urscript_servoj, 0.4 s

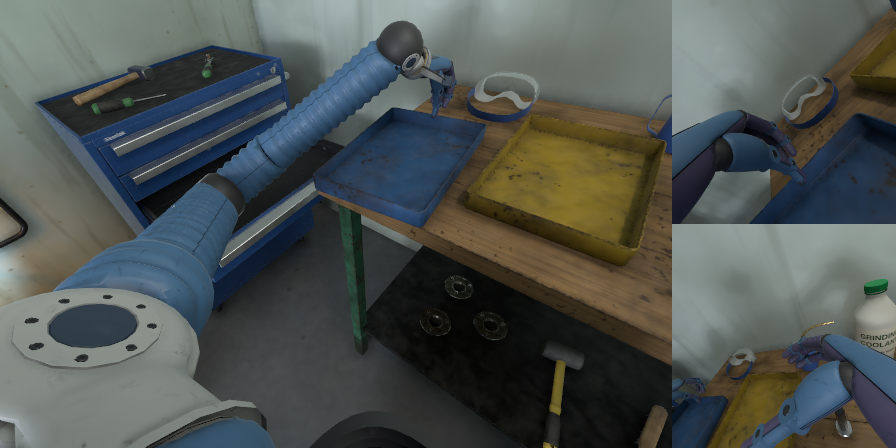R joints 70 40 -34 111 -110 66 -95, 766 -98 1122, 4 89 -45, 99 -9 -9, 116, tips 15 -27 139, 23 111 142, 6 111 142, -11 111 137. L joints 59 51 -31 107 41 -75 32, 838 388 941, 31 0 -95, -95 3 -31, 22, tips 15 -23 145, 23 -60 142, 6 -61 142, -10 -60 137. Torso joints 241. Head 41 37. Camera 123 58 1286, 50 52 -69, 65 -75 -10
servoj([1.2219, 0.6989, -0.5854, 1.9332, -1.9258, 1.1540, -1.6518]) # right
rq_move(0) # right
set_thumb([0.015, -0.027, 0.139]) # right
set_index([0.023, 0.111, 0.142]) # right
set_middle([0.006, 0.111, 0.142]) # right
set_ring([-0.011, 0.111, 0.137]) # right
servoj([1.0242, 0.8844, -0.5335, 1.8671, 0.7165, -1.3005, 0.5620]) # left
rq_move(206) # left
set_thumb([0.015, -0.023, 0.145]) # left
set_index([0.023, -0.060, 0.142]) # left
set_middle([0.006, -0.061, 0.142]) # left
set_ring([-0.010, -0.060, 0.137]) # left
set_torso([0.241])
set_head([0.7217, 0.6521])

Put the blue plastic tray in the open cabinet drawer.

servoj([1.2216, 0.6997, -0.5849, 1.9336, -1.9256, 1.1538, -1.6516]) # right
servoj([0.9868, 0.8758, -0.5493, 1.8483, 0.7097, -1.2889, 0.5591]) # left
rq_move(232) # left
set_thumb([0.015, -0.028, 0.145]) # left
set_index([0.023, -0.053, 0.142]) # left
set_middle([0.006, -0.054, 0.142]) # left
set_ring([-0.010, -0.053, 0.137]) # left
